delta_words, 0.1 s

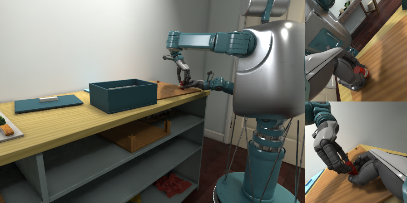R 205 239 1250, -95 24 -17, -17 0 98, 27, tips 15 25 124, 24 67 126, 6 67 125. L 198 205 1247, -1 100 0, -63 -1 78, 23, tips 15 -27 124, 24 -64 125, 7 -67 125. Base. Camera 1068, 1 27 96, 100 -2 0

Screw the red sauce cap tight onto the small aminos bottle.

R left 1 tipaway 0 close 3t500502500i500498500m500499500 L left 1 near 1 ccw 27 open 4t500502500i500497500m500497500 B500500500
